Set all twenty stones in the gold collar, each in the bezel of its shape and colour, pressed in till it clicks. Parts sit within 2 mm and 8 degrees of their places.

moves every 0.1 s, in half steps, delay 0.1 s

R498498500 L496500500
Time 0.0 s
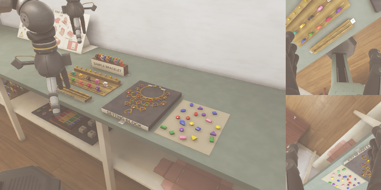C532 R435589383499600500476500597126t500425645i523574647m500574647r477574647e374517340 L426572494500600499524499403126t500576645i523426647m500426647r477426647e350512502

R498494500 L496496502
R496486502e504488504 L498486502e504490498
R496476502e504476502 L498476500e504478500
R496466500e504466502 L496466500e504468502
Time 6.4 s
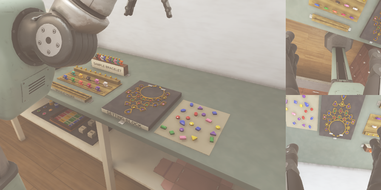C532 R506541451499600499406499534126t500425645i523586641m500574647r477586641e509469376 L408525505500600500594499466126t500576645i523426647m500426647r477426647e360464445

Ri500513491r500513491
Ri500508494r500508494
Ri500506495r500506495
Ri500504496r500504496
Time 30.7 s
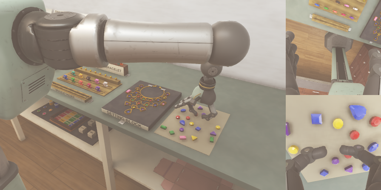C532 R560642425494600505423492563020t500480629i523603629m500518631r477603629e544540357 L408525505500600500594500466126t500576645i523426647m500426647r477426647e359464446

R557510458498504498500
R538510472
R523510483500502498500
R509506491
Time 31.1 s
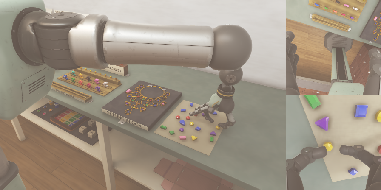C532 R574645416495600504424493565020t500480629i523603629m500518631r477603629e544541355 L408525505500600500594500466126t500576645i523426647m500426647r477426647e359464446

hold
hold
hold
hold
hold
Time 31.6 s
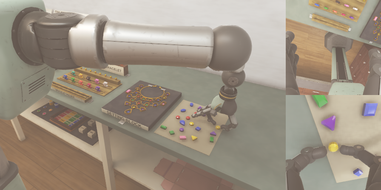C532 R575646416495600504425494566020t500480629i523603629m500518631r477603629e544541354 L408525505500600500594500466126t500576645i523426647m500426647r477426647e359464446

R498496500
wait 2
R496496498
hold
R498500500
R500504504
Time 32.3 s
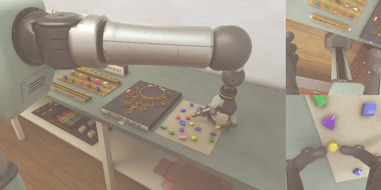C532 R575646416495600504425494566020t500480629i523603629m500518631r477603629e544541355 L408525505500600500594500466126t500576645i523426647m500426647r477426647e359464446

R502506504
R500506502
R498504500
R498502500
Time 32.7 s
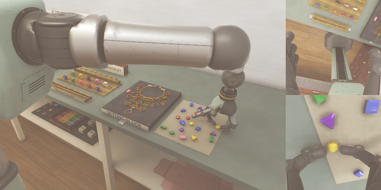C532 R575648417495600504425494566020t500480629i523603629m500518631r477603629e544542356 L408525505500600500594500466126t500576645i523426647m500426647r477426647e359464446

hold
hold
R496498498
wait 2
Rt500503500m500496499
Rt500504500m500494499
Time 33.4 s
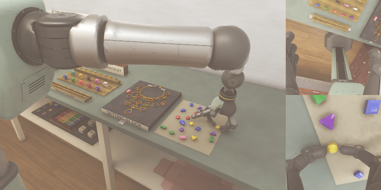C532 R575648417495600504425494566020t500480629i523603629m500518631r477603629e544542356 L408525505500600500594500466126t500576645i523426647m500426647r477426647e359464446

R498498498t500504500m500495500
Rt500504500m500496500
Rt500501500m500500501
Rt500500499i500499501m500497498r500498501
Ri500496503m500496498r500495505
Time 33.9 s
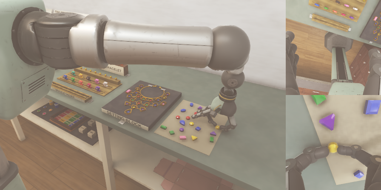C532 R575648417495600504425494566012t500484629i523603629m500514631r477602630e544542356 L408525505500600500594499466126t500576645i523426647m500426647r477426647e359464446

Rt500501499i500495504m500495498r500494505
R498494500t500502499i500495504r500494505
R496486500i500494505r500494505
R487476509500498500500i500494505r500494504
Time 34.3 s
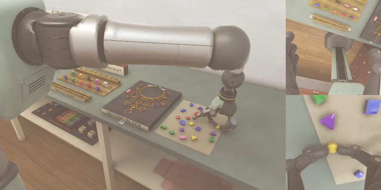C532 R575647417495600504425494566012t500483629i523597634m500513631r477596635e544542356 L408525505500600500594500466126t500576645i523426647m500426647r477426647e359464446

R473466520
R456464537500496500500i500498501r500498501
R439470554500496500500i500501499r500497502
R428474569500494500500e503490542
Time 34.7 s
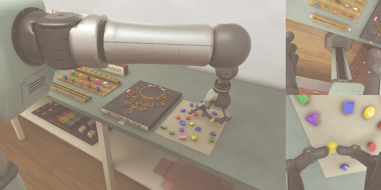C532 R566640425495600504423494564012t500483629i523592637m500512631r477591638e544540358 L408525504500600500594500466126t500576645i523426647m500426647r477426647e359464446

R424480571500494500500i500498501e503488552
R426484569500494500500
R424486569500494500500
R424488569500494500500i500497502
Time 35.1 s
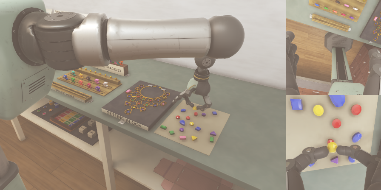C532 R550637440495600504420494560012t500483629i523591638m500512631r477589640e544538369 L408525505500600500594500466126t500576645i523426647m500426647r477426647e360465446

R424488569
R422492571500496502500
R422496571500494502500e485496579
R430500565500494500500
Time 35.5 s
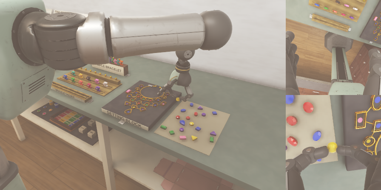C532 R534636456494600503418494557012t500483629i523589640m500512631r477589640e542538384 L408525505500600500594500466126t500576645i523426647m500426647r477426647e359464446

R437502556502494500500
R454510539502496500500
R473516522500496500500
R487514511500498500500
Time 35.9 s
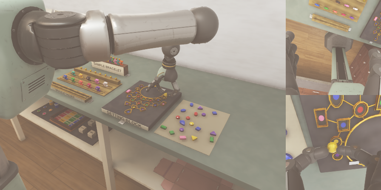C532 R524638465494600503416494554012t500483629i523589640m500512631r477589640e538539395 L408525505500600500594499466126t500576645i523426647m500426647r477426647e359464446

hold
hold
hold
R496500498
R496502498
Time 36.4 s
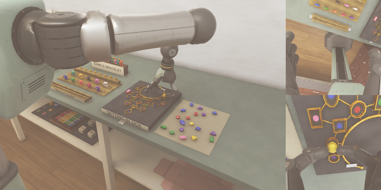C532 R523639466494600503416493554012t500483629i523589640m500512631r477589640e538540395 L408525505500600500594500466126t500576645i523426647m500426647r477426647e359464446

R498502498
R498502498
R498504498
R498504498
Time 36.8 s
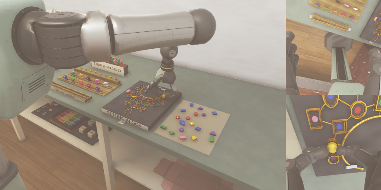C532 R523641466494600503416493554012t500483629i523589640m500512631r477589640e538540396 L408525505500600500594500466126t500576645i523426647m500426647r477426647e359464446

R498502498
hold
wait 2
Rt500501500m500498499
Rt500499500m500499500
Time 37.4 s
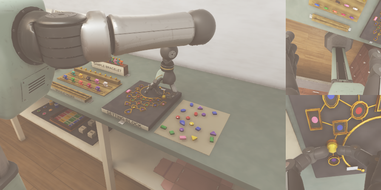C532 R523641466494600503416493554012t500483629i523589640m500512631r477589640e538540396 L408525505500600500594500466126t500576645i523426647m500426647r477426647e359464446

Rm500501500
Rt500499500
Rt500498500i500503498m500504500r500502498
Ri500508494m500504500r500508494
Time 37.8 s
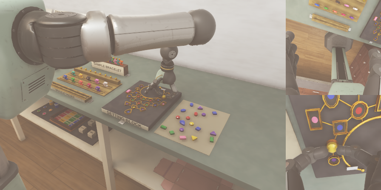C532 R523641466494600503416493554014t500482629i523589640m500513631r477589640e538540396 L408525505500600500594500466126t500576645i523426647m500426647r477426647e359464446

Rt500499500i500511492m500504500r500511492
Ri500510492
Ri500507494r500507495
Rr500504496
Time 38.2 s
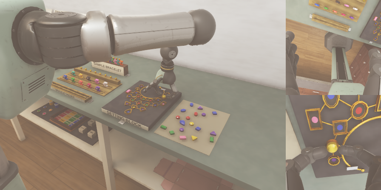C532 R523641466494600503416493554019t500481629i523598633m500517631r477598633e538540396 L408525505500600500594500466126t500576645i523426647m500426647r477426647e359464446

R498494498i500503498
R498490498502500504500r500501499
R490488503504500506500
R477488511504500506500r500502498
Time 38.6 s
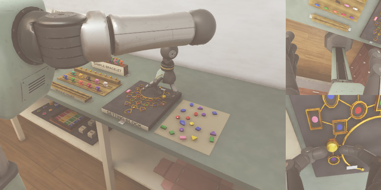C532 R523640466493600504416491554019t500481629i523603629m500517631r477599632e538540394 L408525505500600500594499466126t500576645i523426647m500426647r477426647e359464446

R475496514r500504497
R486510507
R498518500
R502522496r500501499
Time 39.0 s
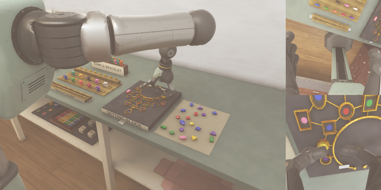C532 R520640469491599506416489554018t500482627i523603629m500517631r477602630e538541396 L408525505501600500594499466126t500576645i523426647m500426647r477426647e359464446

R502522494t500498503
R500520496
Rt500495506
Rt500494507
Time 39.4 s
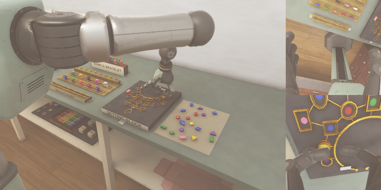C532 R520641468491599506416490554015t500485624i523603629m500517631r477602629e537542396 L408525504501600500594499466126t500576645i523426647m500426647r477426647e360464447

Rt500493508
R498504496t500489509m500502500
R500484496t500488510
R513474491t500488509e505484490
R531472484t500491506e507482482
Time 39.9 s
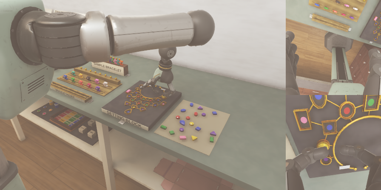C532 R520640468491599506416490554021t500480629i523603629m500519631r477602629e538541396 L408525505500600500594499466126t500576645i523426647m500426647r477426647e360464447

R555478475500504500500t500500499e508488475
R574488467500506498500t500504496
R586498463498506498500t500506495
R594504462498506498500
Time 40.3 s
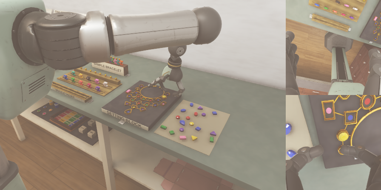C532 R534636463492599506418490556026t500476631i523603629m500519631r477602629e541538388 L408525504500600500594500466126t500576645i523426647m500426647r477426647e360464446

R594510462498506496500
R592512462498506496500
R584516465498506496500
R570522472500506496500e498504506
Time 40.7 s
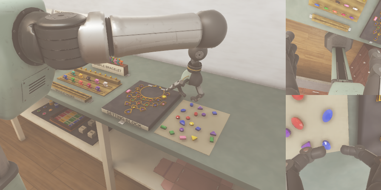C532 R555639455493600504421492560023t500479629i523603629m500519631r477602629e542540384 L408525505500600500594500466126t500576645i523426647m500426647r477426647e359464446

R549526481e497510510
R525524490500502498500e495512514
R508520494
R500506498500502498500
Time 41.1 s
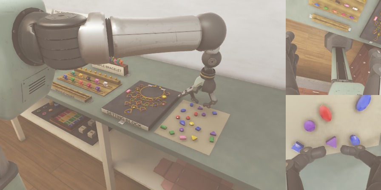C532 R565644451494600504422493562023t500479629i523603629m500519631r477602629e541541385 L408525505500600500594499466126t500576645i523426647m500426647r477426647e360465446

hold
hold
hold
R496502498
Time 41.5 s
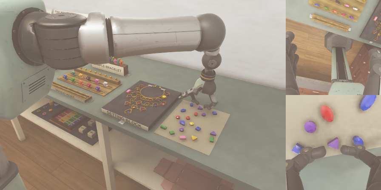C532 R565645451495600504422494563023t500479629i523603629m500519631r477602629e541541386 L408525505500600500594500466126t500576645i523426647m500426647r477426647e360464446

R496508500
R496510500
R496508498
R498504498
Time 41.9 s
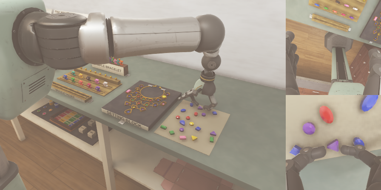C532 R565647451495600504422494563023t500479629i523603629m500519631r477602629e541542386 L408525505500600500594500466126t500576645i523426647m500426647r477426647e360464446

R498502498
hold
hold
hold
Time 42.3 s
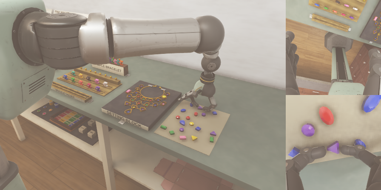C532 R565648451495600504422494563023t500479629i523603629m500519631r477602629e541543386 L408525505500600500594500466126t500576645i523426647m500426647r477426647e360464446

R498496500t500502500m500496500
Rt500503500m500495500
Rt500504500m500495500
Rt500504500m500496500
Rt500504500
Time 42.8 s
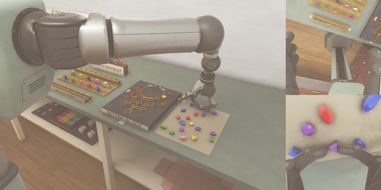C532 R565648451495600504422494563015t500482630i523603629m500515631r477602629e541543387 L408525505500600500594500466126t500576645i523426647m500426647r477426647e360464446

R498498498t500500499m500498499
Rt500500498i500498502m500496497r500496503
Ri500495504r500494505
R498494498t500502499i500494505m500495498r500494505
R496484498i500495504r500494505
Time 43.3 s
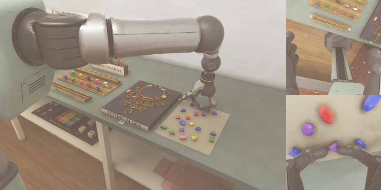C532 R565648451495600504422494563015t500481629i523598633m500514630r477598633e541543386 L408525505500600500594500466126t500576645i523426647m500426647r477426647e360465446

R490470499500496500500i500495504r500494505
R480454497500492500500i500495504r500495504
R457450493500486500500
R429452488500480500500r500501499
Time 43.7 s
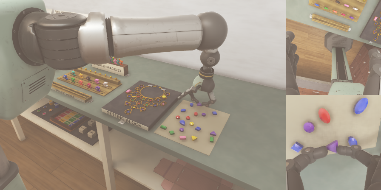C532 R561640451495600504419494558015t500481629i523593637m500513631r477592638e542539382 L408525505500600500594500466126t500576645i523426647m500426647r477426647e360464446

R407462486500476500500
R397474486500476500500i500501499r500501499
R397486486498476500500r500499501
R395490487498476502500e500494500
